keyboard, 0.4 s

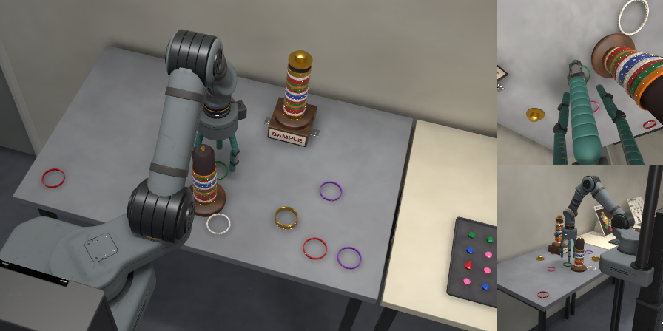R -43 1331 987, 0 100 0, -7 0 -100, 76. Base. Camera 1388, 2 81 59, 100 -3 0

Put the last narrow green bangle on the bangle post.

> a2 f29 w1
